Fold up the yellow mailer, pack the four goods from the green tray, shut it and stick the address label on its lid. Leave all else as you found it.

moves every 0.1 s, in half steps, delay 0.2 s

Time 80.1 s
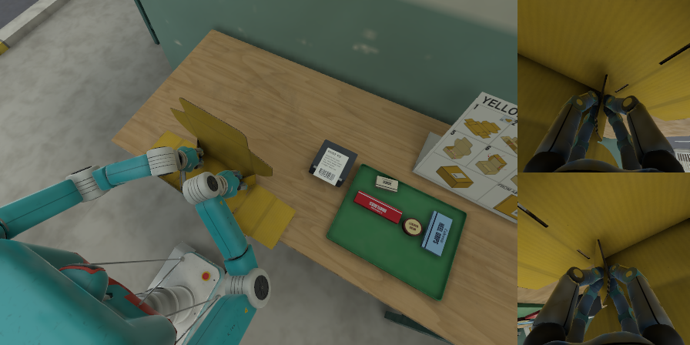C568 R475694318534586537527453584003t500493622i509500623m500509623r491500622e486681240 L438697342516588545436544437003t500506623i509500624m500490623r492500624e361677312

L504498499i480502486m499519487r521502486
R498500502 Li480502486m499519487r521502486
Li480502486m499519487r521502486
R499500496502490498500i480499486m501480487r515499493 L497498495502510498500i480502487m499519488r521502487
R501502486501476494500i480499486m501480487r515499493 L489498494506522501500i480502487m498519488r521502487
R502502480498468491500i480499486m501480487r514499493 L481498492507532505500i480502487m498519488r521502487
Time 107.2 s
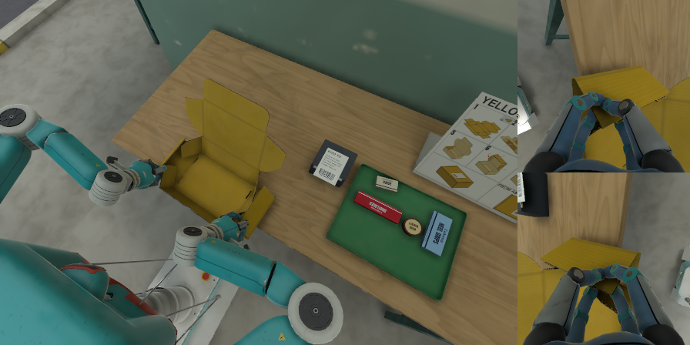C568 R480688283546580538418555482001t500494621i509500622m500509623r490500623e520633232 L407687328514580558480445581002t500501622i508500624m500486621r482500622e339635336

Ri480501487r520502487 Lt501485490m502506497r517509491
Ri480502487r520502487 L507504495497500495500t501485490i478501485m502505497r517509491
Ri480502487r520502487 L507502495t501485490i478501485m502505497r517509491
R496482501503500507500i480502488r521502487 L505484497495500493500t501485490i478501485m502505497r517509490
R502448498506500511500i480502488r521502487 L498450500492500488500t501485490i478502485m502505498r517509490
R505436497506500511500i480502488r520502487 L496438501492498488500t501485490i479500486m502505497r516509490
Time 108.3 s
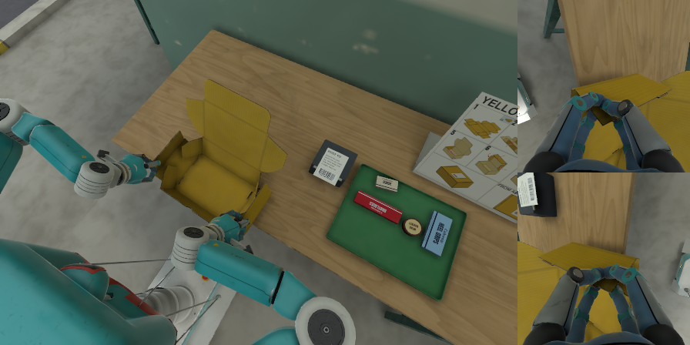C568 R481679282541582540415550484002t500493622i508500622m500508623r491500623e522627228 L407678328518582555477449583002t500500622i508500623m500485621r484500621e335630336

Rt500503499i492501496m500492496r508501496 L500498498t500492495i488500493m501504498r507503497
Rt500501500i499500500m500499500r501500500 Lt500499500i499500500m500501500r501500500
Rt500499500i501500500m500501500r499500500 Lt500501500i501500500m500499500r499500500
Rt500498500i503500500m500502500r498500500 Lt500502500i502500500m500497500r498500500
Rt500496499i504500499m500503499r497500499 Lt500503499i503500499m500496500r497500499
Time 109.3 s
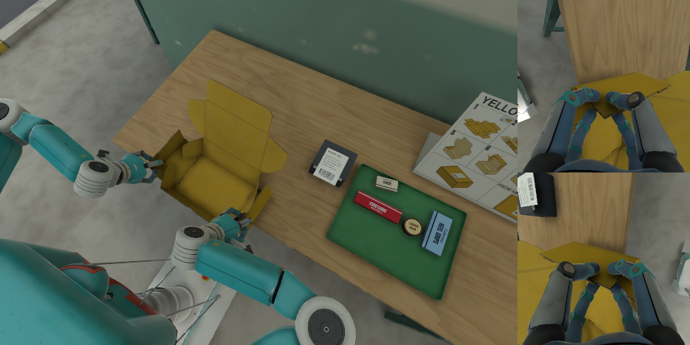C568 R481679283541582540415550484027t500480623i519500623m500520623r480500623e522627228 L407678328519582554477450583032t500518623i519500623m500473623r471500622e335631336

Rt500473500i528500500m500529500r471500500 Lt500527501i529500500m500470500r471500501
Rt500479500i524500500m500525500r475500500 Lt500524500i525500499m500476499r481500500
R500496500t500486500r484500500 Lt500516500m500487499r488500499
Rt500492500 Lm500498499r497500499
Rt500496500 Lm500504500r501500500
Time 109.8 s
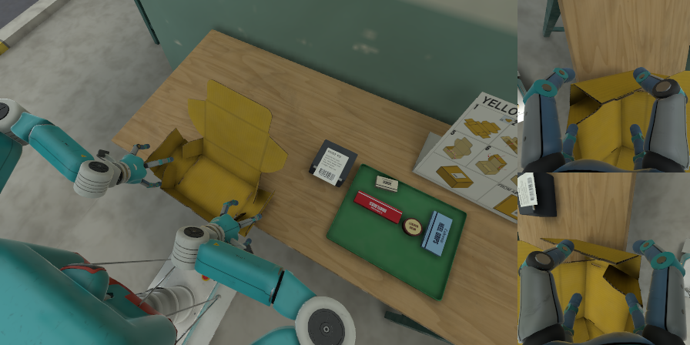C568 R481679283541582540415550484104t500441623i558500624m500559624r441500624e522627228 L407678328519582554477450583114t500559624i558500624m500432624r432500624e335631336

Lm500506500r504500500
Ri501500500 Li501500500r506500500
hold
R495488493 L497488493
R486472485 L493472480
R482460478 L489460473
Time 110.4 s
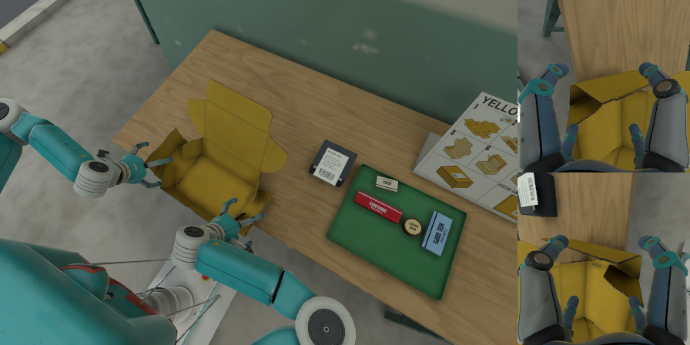C568 R481678283541582540415550484114t500436623i563500623m500564623r437500623e522627228 L407678328519582554477450583114t500564624i564500623m500436623r436500624e335631336

R484460477501498504500 L486460475496502497500
R496468477502496511500 L482466487491502494500
R512478480501496518500 L477478502485504491500
R526488480500494524500 L473488513480508488500
R536498482502492531500 L467498524472508485500
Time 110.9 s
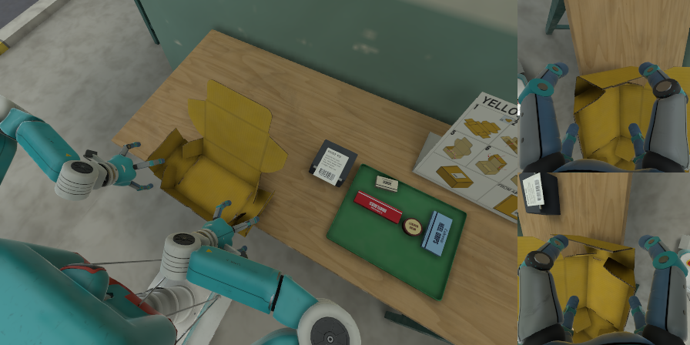C568 R478670278537583542413547483115t500436623i564500623m500564623r437500623e523622225 L404670323521583552477453585114t500564624i564500623m500436623r436500624e333626336

R542502483504490533500 L464502532470510484500
R546504482502490535500 L465502534471510482500
R546504484502490535500 L465504534471510482500
R544504484504490535500 L465504534471510482500
R543504488504490535500 L469504535471508482500
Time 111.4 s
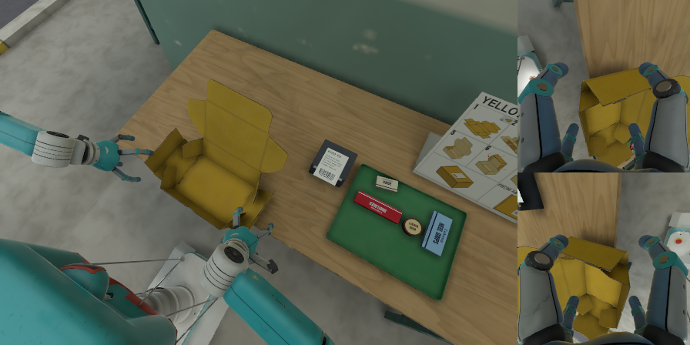C568 R487670273509589544405521477115t500436623i564500623m500564623r437500623e531620196 L396670329536589528479479595114t500564624i564500623m500436623r436500624e306627333

R542506495502492535500 L475508534470508484500
R538510505500494535500 L487512536468508484500
R532514514498494534500 L497516536468506486500
R528518524497494536500 L508518536468504488500
R526520527495494536500e508534532 L512520535467504490500
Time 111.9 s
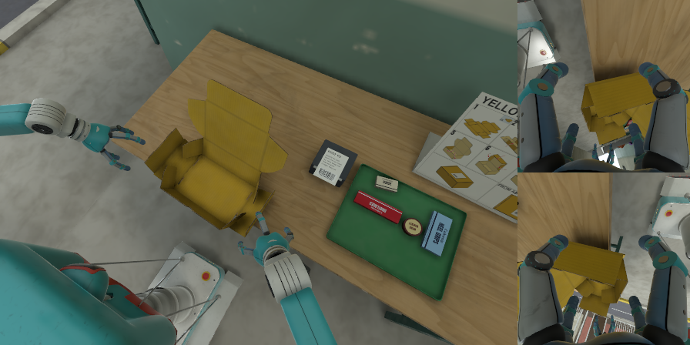C568 R498673271476586545405489470115t500436623i564500623m500564623r437500623e529618178 L389673338551586498486510599114t500564624i564500623m500436623r436500624e291629326

R525520529495494536500e510538536 L516522535465504490500
R523522529496496534500 L514524535465504490500
R519534532498496532500 L519534532470504488500
R515550537503498529500 L527550529479504484500
R508554532504498521500 L525556521486502487500
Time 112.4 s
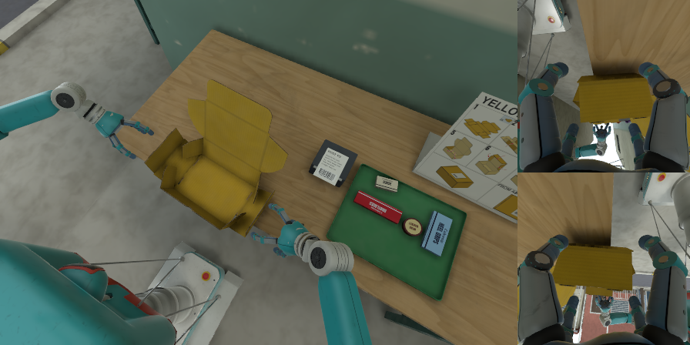C568 R504679279446574540416457466115t500436623i564500623m500564623r437500623e531628186 L393679347559574469493543590114t500564624i564500623m500436623r436500624e298640328

R503528517 L512530510493500493500
R500502502502500500500
hold
hold
hold
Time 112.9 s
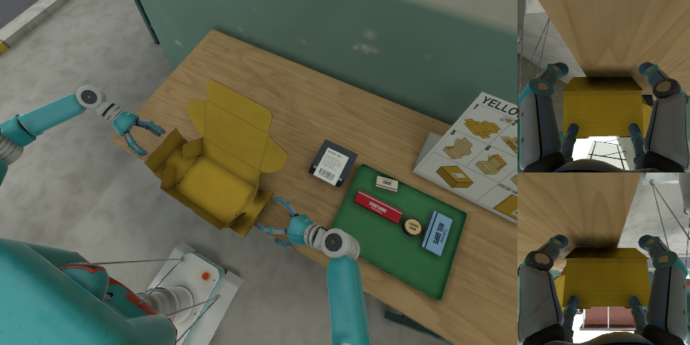C568 R506688285435564540424446464115t500436623i564500623m500564623r437500623e531640193 L398688352565564459499554584114t500564624i564500623m500436623r436500624e306650329

hold
R496496497
hold
R498496498
hold
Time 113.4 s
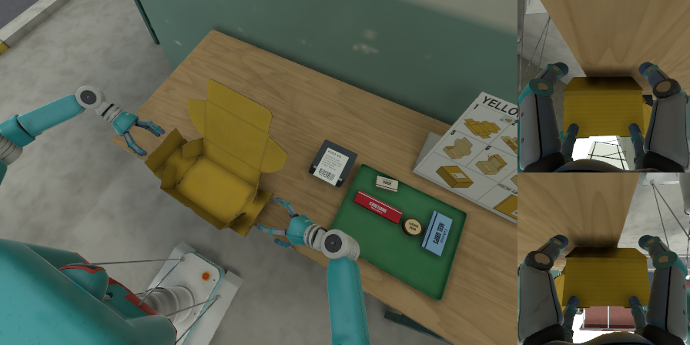C568 R506688285435564540424446464115t500436623i564500623m500564623r437500623e531639193 L398688352565564460499554584114t500564624i564500623m500436623r436500624e305649329

hold
R478496510500502500500 L525496486
R458496521 L550498473e527500509
R453498526e500498524 L557498468500502500500
R455498524 L551496469
R457496523500502500500 L546496470
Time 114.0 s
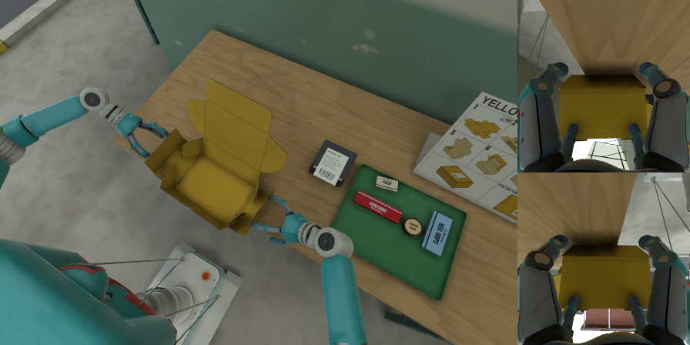C568 R502687287435564541424446465115t500436623i564500623m500564623r437500623e530640194 L403688349565564460499554584114t500564624i564500623m500436623r436500624e308650330

R460496521 L542496473
R464498520 L537498476
R466500520498500498500 L530498479
R475502516494500491500 L521498484
R480504511489500482500 L512498490
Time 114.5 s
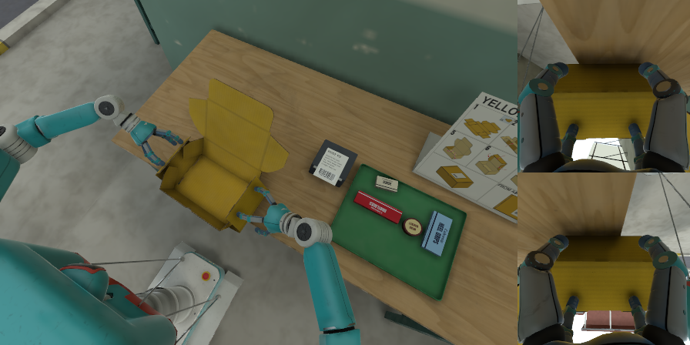C568 R491687294436564541423446465115t500436623i564500623m500564623r436500623e530640201 L415688342565564459500554584115t500564624i564500623m500436623r436500624e316651332

R484508507484500475500 L505498495
R487510506481500470500m500499500 Lm500501500
R487510506479500470500r501500500e492460545
R485512505481500470500m500497500
R484512507482500474500m500495501r504500501
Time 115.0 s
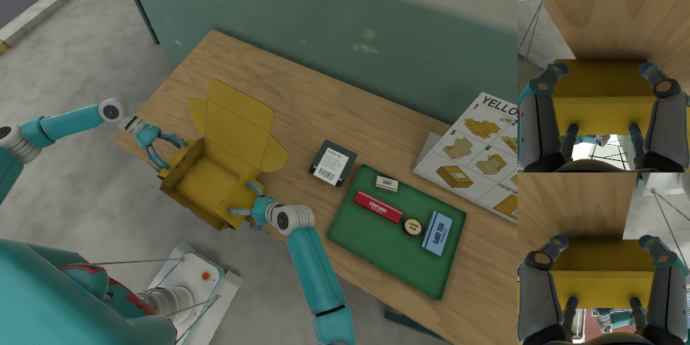C568 R486689297448579534415457471117t500436623i564500623m500566623r435500623e529635210 L419688340565564459500554584115t500564624i564500623m500436623r436500624e318652332

R482514507484500479500m500492502
R484516507489500484500m500491503r507500502 L500498500502500502500
R485518505490500486500m500489503r509500502 L502500500503500507500e505484505
R485520505492500488500m500488503r510500502 L502500498506500509500
R487520504494500491500m500486504r511500503 L502502498508500510500
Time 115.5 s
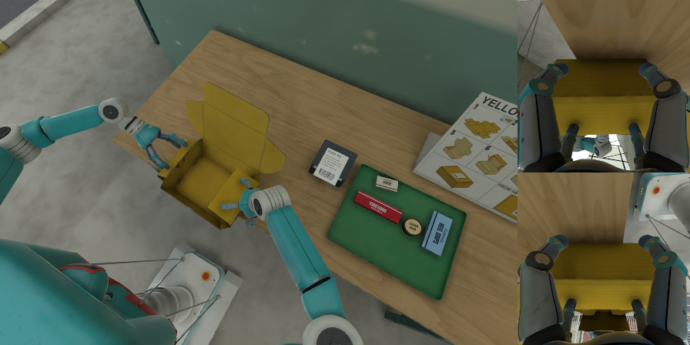C568 R481690300464590524408470475121t500436623i564500623m500570621r431500622e526629221 L418688340564565459500554584114t500564624i564500623m500436623r436500624e318651332

R492516501m500485504 L503502496506500509500
R496514497495498495500m500484504r512500503 L505502497504500509500
Rm500483504r513500503 L505502497506500509500
Rm500482504r514500503 L505502497506500509500m500501501
Rm500481504r515500503 L505502497510500514500m500501501
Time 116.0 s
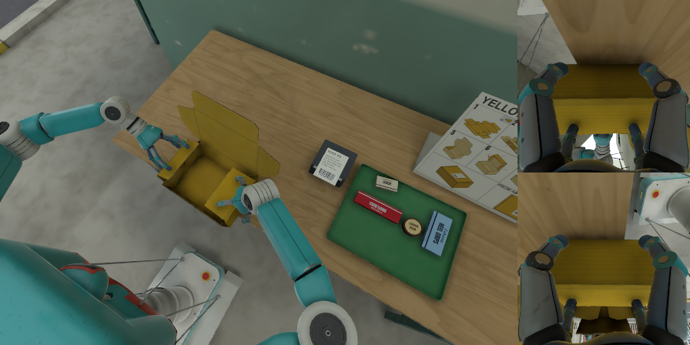C568 R478691302468592521407473476120t500436623i564500623m500569621r432500622e523629225 L419689339558572463495549587114t500564624i564500623m500436623r436500624e320647334

Rm500480504r516500503 L505506495514500521500
Rm500479504 L507508495517500528500
Rm500479504r516500503 L507512495517500530500
R505512495m500478504r516500503 L503512496514500523500m500505502
R507510493m500478504r516500503 L498514498512500514500m500507502
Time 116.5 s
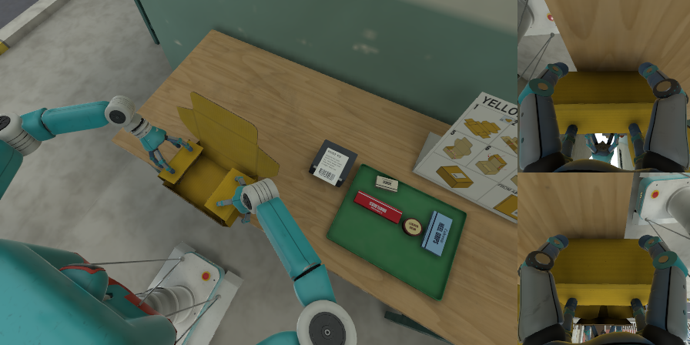C568 R478691302468592521407473476119t500436623i564500623m500568622r433500622e523628226 L420690339546584471488538592118t500564624i564500623m500433622r436500623e326642335

R509508494496500497500m500478503 Lm500509502
R510508492 Lm500512503r504500501
R510506492 Lm500513503
R509506494498500498500 L496514499503502505500m500515504r505500501
R512506492r510500502 Lm500516503r506500501
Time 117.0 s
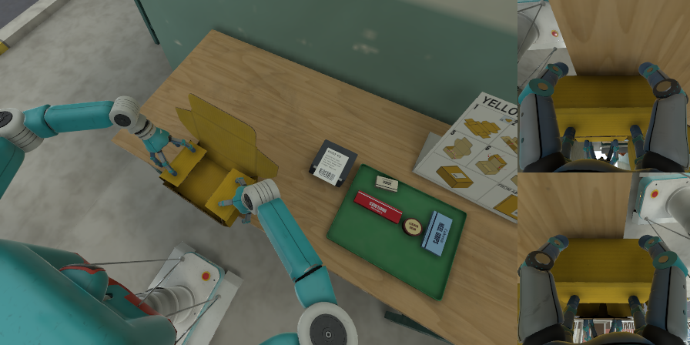C568 R479690302468592521407473476113t500436623i564500623m500562624r439500624e524628225 L421690339538590477484531594121t500564624i564500623m500429621r433500623e330639336

R516506489500500500500m500486501r507500501 Lm500517503r507500501
R523506486500500502500m500488501r505500501 Lm500519504
R525508484500500502500m500490501r503500501 L496512499505502507500m500520504r508500501
R525510484m500492501r501500500 L496510499m500521504r508500502
R523510484m500494501r500500501 L496508499505502507500m500522504r509500502
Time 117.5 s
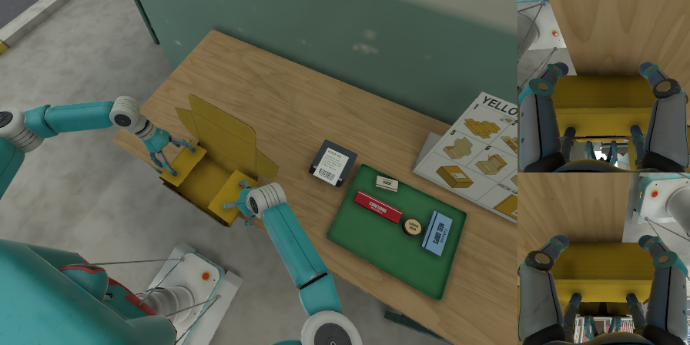C568 R482690299466591522407471475108t500436623i564500623m500557624r443500625e525628221 L421690339538590476484531594121t500564624i564500623m500430621r433500622e330639336

R516510489m500495501r499500500 Lm500523504
Rm500496501r497500500 Lm500523504r508500502
Rm500498501r496500499 Lm500524504r508500502
Rm500499501r496500499 Lm500524504
R498508500t500507500i496500500m500496500r500500499 Lt500497499i495500500m500518502r510500501
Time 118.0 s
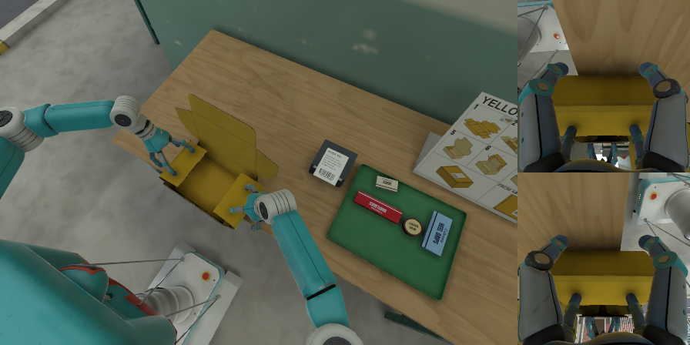C568 R486690297465591523408471475108t500436623i564500623m500557624r442500625e527629217 L421690338536591477484530594118t500564624i564500623m500432622r436500622e331638336

R494508501502500500500t500514500i488500500m500491499r508500499 L500512500502500500500t500489499i487500500m500518501r514500500
R489506504504500503500m500491499r509500499 L505512497500500498500i487500500m500515501
R489504506503500505500t500509500i488500500m500490499r510500499 L507510495499500496500t500491500i487500500m500515501r513500500
R490504508505500505500t500505500i490500500m500489500r511500500 L509508494499500496500t500495500i494500500m500515501r512500501
R489504506505500505500t500504500i495500500m500494500r505500500 L509508494497500495500t500496500i494500500m500515501r507500501
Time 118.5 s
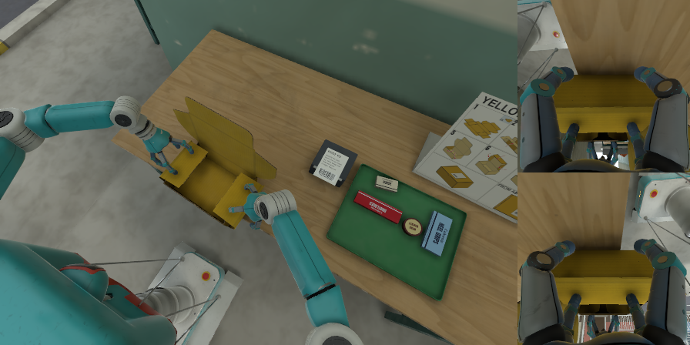C568 R485690297463590524408469475095t500447623i555500623m500556623r444500623e527629217 L421690338537590476485531594103t500556623i554500623m500439622r443500622e331639336

R489504506503498507500t500504500i496500500m500494501r506500501 L510506492497500495500t500495500m500513501r507500501
R489504506503500507500t500495500m500497501r502500500 L507506493497500495500t500494500m500507500
R486504508505500507500t500502500i487500499m500487500r513500500 L509506494497500495500t500500501m500507500r506500500
R487504506505500505500t500512499i475500495m500474496r526500496 L510506492497500495500t500500501
R489504506503500505500t500525495i464500489m500462489r538500489 L510504492495500493500t500499500m500507501
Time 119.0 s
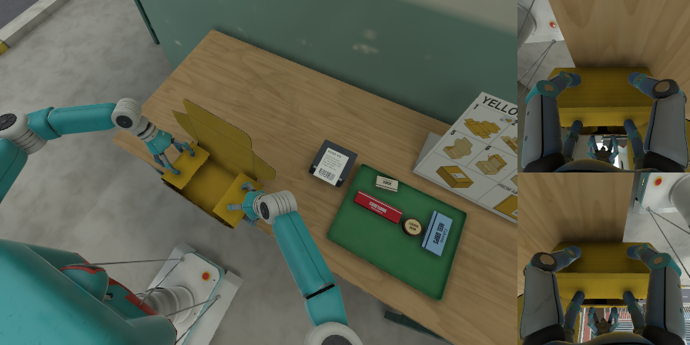C568 R482690299458586527410464474083t500453623i546500623m500549623r451500623e527632217 L424690336543586473487535593088t500548623i546500623m500447622r449500623e330641335

R489504506503500507500t500500499i506500500m500501500r497500500 L512502492495500493500e500506498
R486506508503500507500t500493501i511500501m500510502r488500502 L512502492495500493500t500500499i496500500m500505501r504500500
R486506508503500507500t500486502i517500502m500520504r478500504 L511500494497500493500t500493499i486500498m500514499r513500499
R487504506503500507500t500494501i510500501m500517502r485500501 L509498494497500493500t500495499i488500499m500511499r510500499
Rt500499500i502500500m500512501r496500500 L507498493t500496500
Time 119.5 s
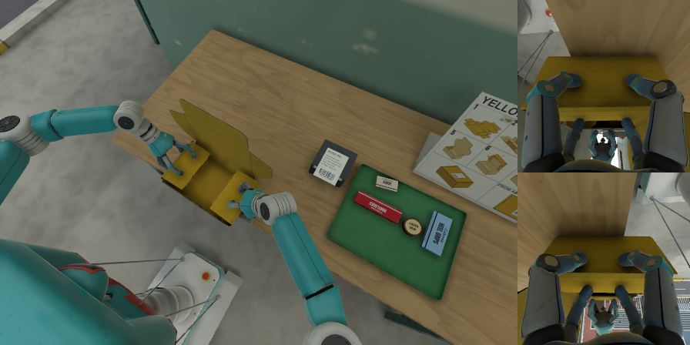C568 R479690301452582531413460472062t500460622i538500623m500535621r464500622e527634217 L427691334548582469489540591081t500546623i546500623m500452623r454500623e331643335

Rr501500500 Lt500503501i504500501m500496501r494500501
Rt500506499i492500499m500492499r509500499 Li506500501m500494501r491500501
Rt500507499i491500499m500486499r511500499 Li507500501m500493501
Lt500501500i503500500m500495500r497500500
Rt500507499i492500499m500489499r510500499 L498496498m500497500
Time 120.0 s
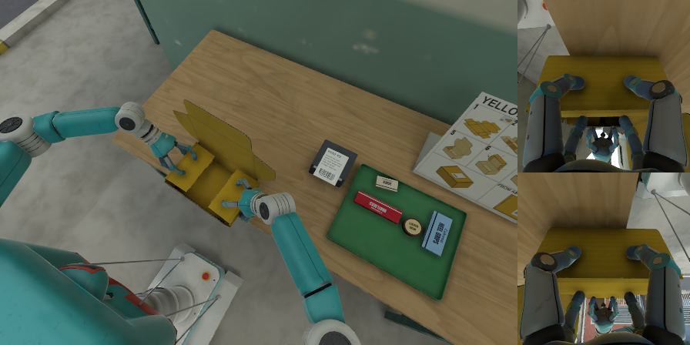C568 R478690302450580532414458471084t500454623i545500623m500552624r452500623e527636217 L428691334550580468491542590074t500544623i543500623m500457623r457500623e331644335

Rt500507499i492500499m500491499 Lr501500500
Rt500507500i492500499m500492499r507500500 L500498500
Rt500506500i492500499m500492499r506500500 Li499500500m500501500
R496500499i494500500m500494500
Ri496500500m501497500r503500500 L498500500m500502500
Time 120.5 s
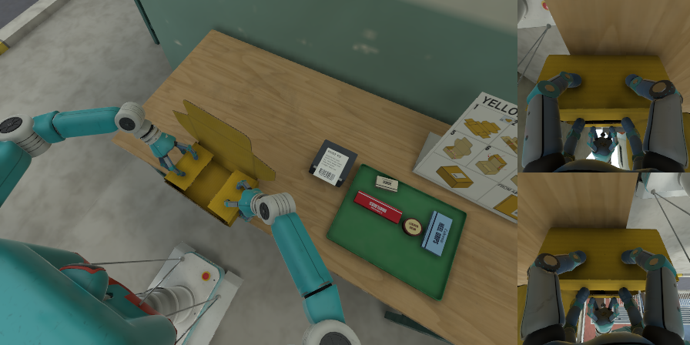C568 R478690302450580532414458471063t500462622i538500622m500539623r462500622e527635217 L428691333550580468491542590080t500545623i546500623m500452623r454500623e331644335

Rt500502500i498500500m500497500 L498500500498500500500m500503500
Rt500501500i499500500m500499500r501500500 Lm500504500r501500500
Rr500500501 L500498500
Rt500500501i500500501 Lm500504500
R496502501t500500501i500500501m500499500r499500500 L500498498502498502500t500495500i495500500m500506500r505500500
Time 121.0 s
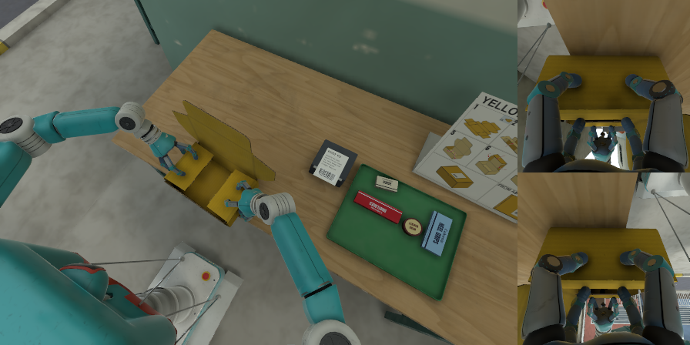C568 R478690302450580532414458471059t500464623i536500623m500537623r464500623e527635217 L428691334550580467491543590079t500545623i545500623m500453623r454500623e331645335

R494504501497500495500t500499500i501500500m500500501 L502500498505498505500m500505500
R493506503494500491500m500501501r499500500 L505502497506500509500t500495500i500500499m500505500r505500500
R493506503492500488500i501500500m500501500 L505504495508500512500t500496500i501500500m500505500r505500500
R494508501492500486500t500499500 L505504495508500512500t500500499m500505500
R494508499490500486500 L503504496508500512500t500501500m500505500r505500500
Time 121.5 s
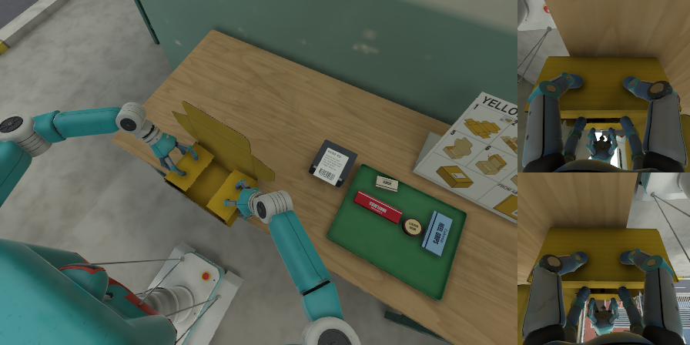C568 R477691303452582531413460472061t500463623i537500623m500537623r463500623e526635219 L429691333547583470489540591072t500541623i544500623m500456623r457500623e332643335

R494510501490498486500 L503504496508500514500t500498500i498500500m500502500r502500500
R494512499489498484500 L503504496507500516500t500492499i489500499m500509498r509500498
R496512499489500482500m500499501 L502502498509500516500m500508499
R496512499489500482500 L500504498511500516500i492500499
R496514497487500481500 L502502498511500516500t500494499i493500499m500506499r508500499
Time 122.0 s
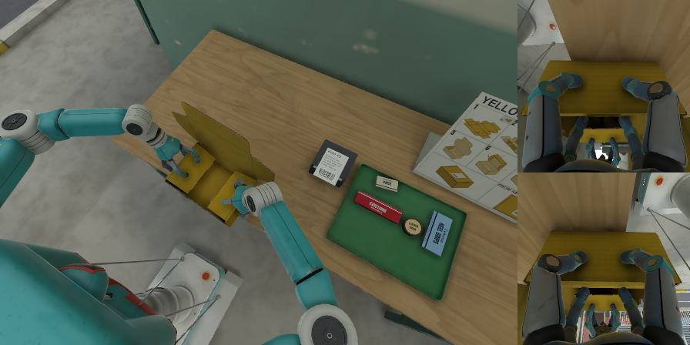C568 R476691303462589524409469474063t500462623i538500623m500539622r462500623e524631225 L430693333537590476484531594066t500539623i543500623m500460623r460500623e338640335

R498512500487500481500m500498501 L502504498511500516500
R498508500488500479500m500498501 L502506498513500519500
R498506500486500475500m500497501 L503506496514500523500
R498506500484500475500m500497500 L503508496514500525500i498500500r503500500
R498508500486500477500 L501510496514500523500t500499500i501500500m500499500r500500501
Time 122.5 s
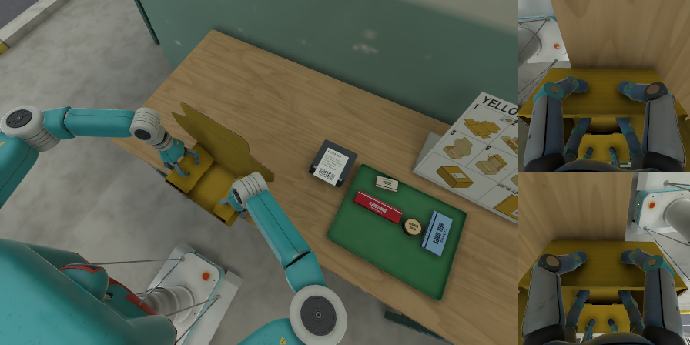C568 R476694303478597514404481477064t500462623i538500623m500539624r462500623e520628232 L429694333522597487481518596053t500533622i536500622m500467622r467500622e346636335

R498510500487500481500e476490532 L501510496511500518500t500501501i502500501m500497501r498500501
R500512500490500486500e481492525 L501512496508500514500t500502501i504500501m500495502r497500501e530492491
R500512500496500491500m500497500 L500514498504500509500t500502500
R500512498497500493500m500497499 L500514498503500505500t500502500i503500500m500496500r498500500
R500514498 L498514500503500505500i503500500
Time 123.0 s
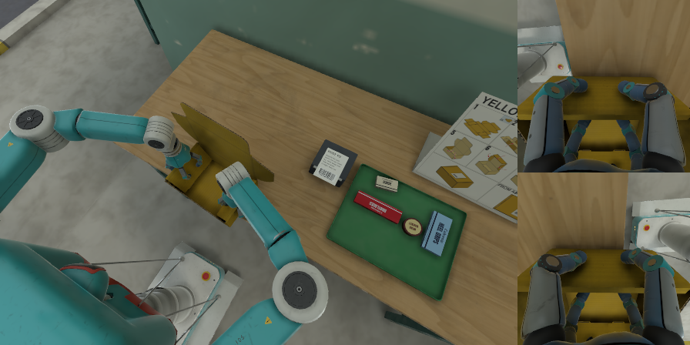C568 R476697303496600502402496479063t500462623i538500623m500538624r462500623e513625241 L429697333504600498479503598055t500534623i537500623m500466622r465500623e356632332

R500514500499500496500 L498514500m500498500r499500500
R500512498 L500512500t500502500i499500500m500500501
R498506498 L498506500500500502500i498500500
Lm500501500
Rm500499500 Lr501500501
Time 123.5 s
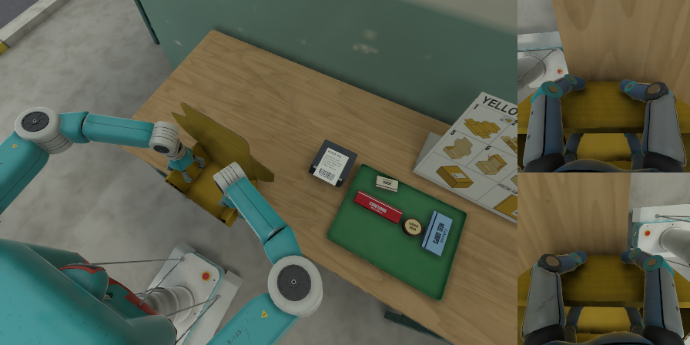C568 R476700303500600500402500479061t500462623i538500623m500537623r462500623e512627243 L430700333501600500479500598061t500536623i540500623m500462623r462500623e358633332

hold
Rt500505500i495500500m500500501r505500500 Lt500496500i495500500r500500501
R500498498 L498498500
R503498496t500505500i495500500r505500500 L496498501t500496500i495500500
R505496497t500505500i495500500r500500499 Lt500496500i495500500r500500499
R505496497t500505500i495500500r500500499 L496498501t500496500i495500500
R503496496t500505500i495500500 L496496501t500496500i495500500
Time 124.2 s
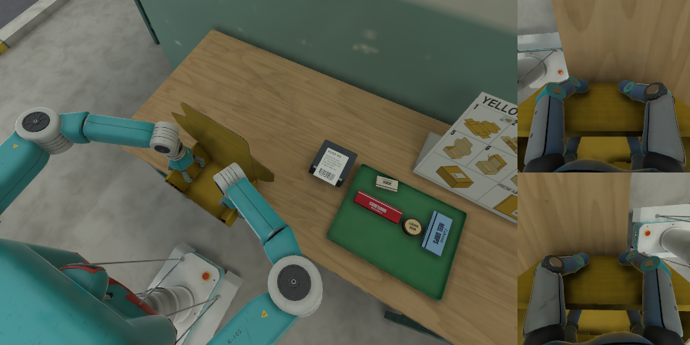C568 R476701303500600500402500479057t500467623i533500623m500537624r464500624e512627243 L429701333500600500479500598059t500534623i534500623m500462623r461500624e358634332

R503498494t500505500i495500500m500499499 L496496501t500496500i495500500
Rt500505500i495500500r500500501 L496496501t500496500i495500500m500501500
R503496496t500505500i495500500 L494496501t500496500i495500500m500501500r500500501
R505496497t500505500i495500500m500499500 Lt500496500i495500500r500500501
R505496497t500505500i494500500 L496498501t500496500i495500500m500501500
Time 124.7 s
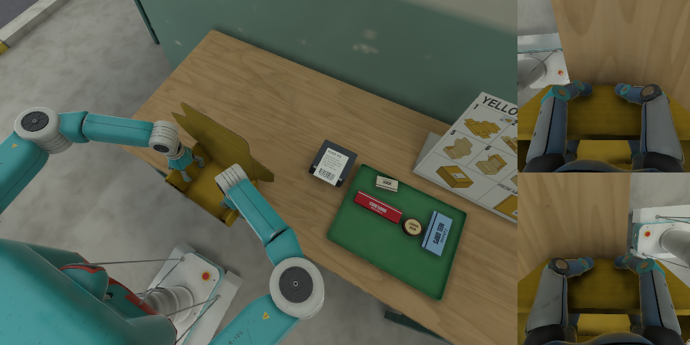C568 R477701302500600500402500479051t500474623i527500623m500538623r463500623e513627242 L428701334500600500479500598054t500528623i528500623m500461623r460500623e357633332

R503496494t500505500i494500500 L496498501t500496501i495500500r501500500
R503496496t500505500i494500500m500499500r501500499 L496496501t500496501i494500500m500501500
R503496496t500505500i494500500 L496496501t500496501i494500500
R503498496t500501500i494500500 L496496501t500494500i494500500
Ri494500500m500499500 Lt500494499i500500499
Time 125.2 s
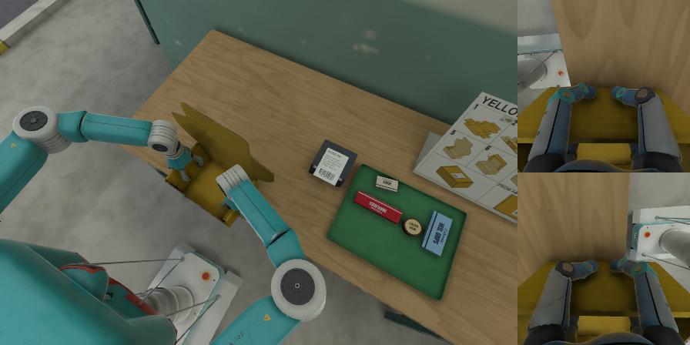C568 R478701302500600500402500479045t500481623i519500624m500539624r462500624e513627242 L428701334500600500479500598048t500522623i522500624m500461623r459500624e356633332

Ri494500500 Lt500494499i501500499
Rt500508497i490500495m500490498r510500498 Lt500497499i495500498m500504499r504500499
Rt500517492i478500486m500476493r523500493 Lt500489494i482500492m500519495r518500495
Rt500523486i470500476m500465486r534500486 Lt500482489i471500484m500531489r531500490
Rt500516490i474500481m500471489r529500489 Lt500484491i477500487m500525492r524500493
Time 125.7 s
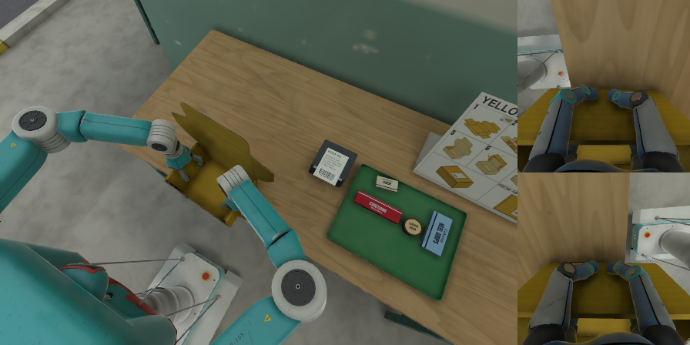C568 R479701301500600500402500479042t500483623i514500624m500539624r463500623e513627241 L427701335500600500479500598043t500517624i519500623m500460624r459500624e356633332

Rt500512493i479500486m500476492r524500492 L500498498t500486492m500521493r520500494
R496498499t500513492i477500484 L501500496t500485491i477500485m500522492r521500493
R496500501t500513492i477500483r514500495 Lt500483489i475500482m500522491r521500492
R496502501t500514490i474499479m501486494r516499493 L503502494t500481488i472500480m500525490r523500491
R494502501i474499479m501485494r516499493 L503504494t500482488
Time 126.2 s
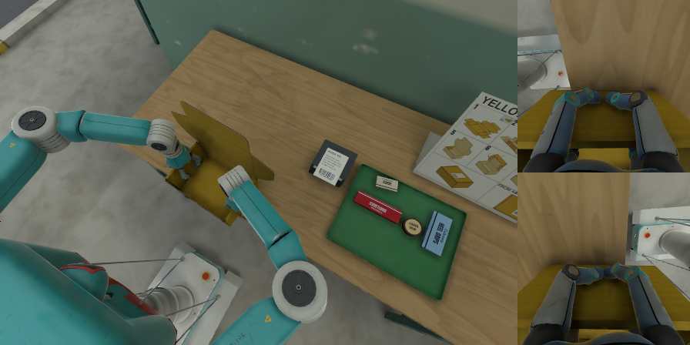C568 R479701301500600500402500479019t500491620i509500621m500523620r477500620e514627241 L427701335500600500479500598030t500513622i513500622m500470621r469500621e355634332

R494504501i475499480m502486494r515499493 L505506495m501518492r517501493
R491504502i477498482m502491496r511498495 L507506493500500498500t500484490i474501481m501514494r513501495
R491506502t501512492i478498483m503491496r511498495 L508506491i475502483m502512495r510502496
Rt501512492i478498483m503491496r511497495 Li475502483m502512495r510502496
Rt501512492i478497483m504491496r511497495 L508508491t501485490i475502482m502512495r511502496
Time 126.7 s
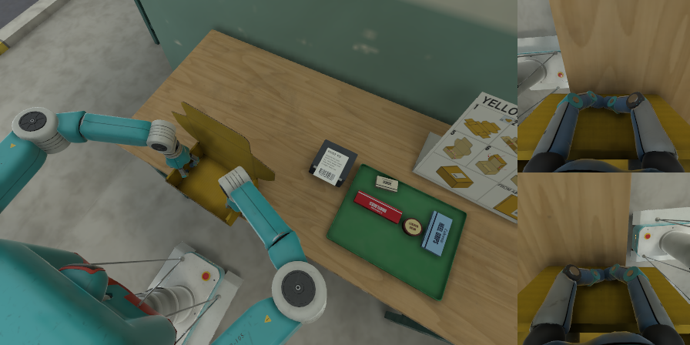C568 R480702301501600500402501479012t500494618i507500620m500519618r481500619e514627241 L426702335500600500479500598011t500506618i507500619m500482618r481500618e355634332

Rt501512492i478497483m504491496r511497495 Lt501485490i475503481m503512495r511503496
Rt501512492i478497483m505491496r511496495 Lt501485490i475503481m503512495r511503496
Rt501512492i478497483m505491497r510496495 Lt501484489i475503480m504512494r510504495
Rt501512491i478496482m505492496r510496495 Lt501484489i475503480m504512494r510504495
Rt501508494i481496486m506496498r506495497 Lt501489493i478504484m504507497r506504498
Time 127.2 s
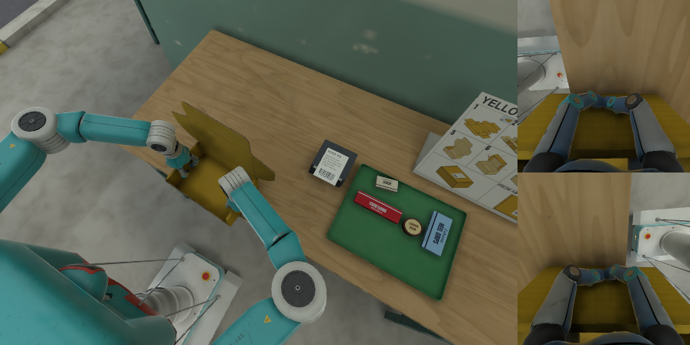C568 R480702301501600500402501479012t500494618i507500620m500519618r481500619e514627241 L426702335500600501478499598011t500506619i507500620m500482619r481500619e355634332

Rt501505497i486495491m506502501r499495500 Lt501492496i482504489m505501500r499505501
Rt501502499i490495494m506507503r495495502 Lt501495497i486505491m505496501r494505502
Rt501500500i493495495m506510503r492494502 Lt501496498i488505493m505493502r491505502
Rt501499501i495495497m505510503r491495503 Lt501498499i491504495m505492503r491505503
Rt501499501i497496498m500501500r498500501 Lt501499500i493505497m503494502r499500500
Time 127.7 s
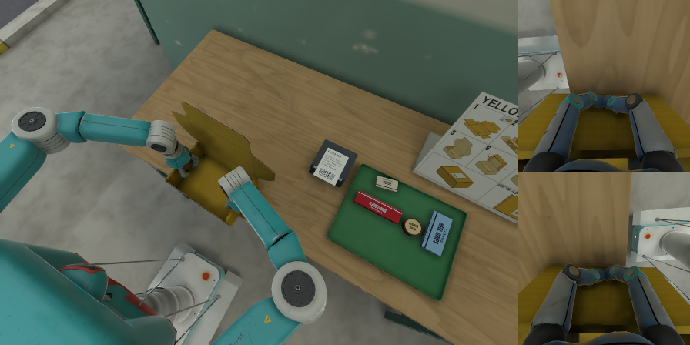C568 R480702301501600500402501479015t500493618i507500619m500521619r480500619e514628241 L426702335500600501478499598013t500506620i507500620m500480619r479500620e355634332

Rt501499501i497496499m500499499r500500501 L508504491t501500500i494504497m500501500
Rt501500500i498496499m500498499 Lt501500500i495504498m500502499r502500499
Rt501500500i498497500m500501500r499500500 Lt501500500i495503498
Ri498497500 Lt501499500i495503498m500499500r499500500
Ri498497500 Li495503498
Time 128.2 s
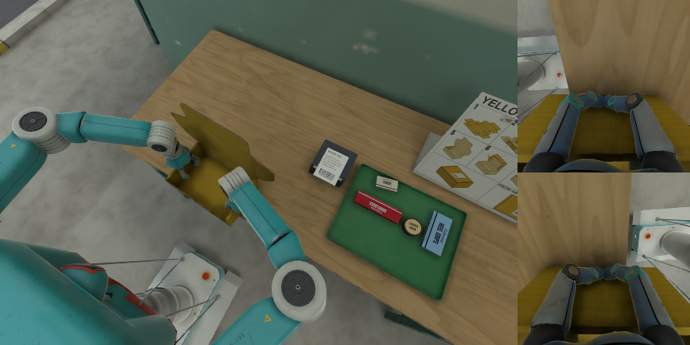C568 R479702301500600500402500479022t500491619i508500620m500527621r474500621e514628241 L426702335500600501478499598019t500508620i507500620m500475621r475500621e355634332

Rt501502499i493497496m500497499r503500499 Lt501496498i491503495m500503499r502500499
Rt501506497i487496492m500489496r511500496 Lt501491495i485504491m500511496r511500496
R493498503t501508496i484496490m500485495r515500494 L506498491t501489493i482504488m500515493r514500494
R491486502t501510496i482496490m500485495r515500494 L508488491t501488493i481504488m500514494r514500494
R489472502t501510496i481496490m500491497r510500496 L506474491t501488494i480504488m500510496r510500497
R486460501502498500500t501510495i481496489 L502460488t501488494i480504488
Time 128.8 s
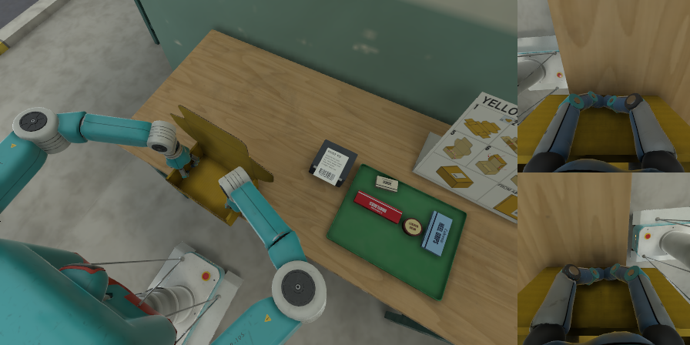C568 R480703301500600500402500479015t500493619i507500619m500521619r480500619e514628241 L426703335500600501478499598013t500507620i507500620m500481619r480500619e355634332

R481452503502496500500t501510494i481496488 L494452487498498498500t501488493i480504487
R473442501502496502500t501510494i482496488m501492496 L487442483498496498500t501488492i480505486r509501495
R467434502502494502500t502510494i482496488m501492496 L479434480498496498500t501488492i480505486r510501495
R463426501502494502500t502510494i483495489m501492496r509499496e488458510 L473428479498496498500t501488493i480505487r510501495e472454507
R459424501502492502500t502510494i483495489m501491496r509499496 L470424476498494498500t501488493i480505487m501510495r510501495e464450506
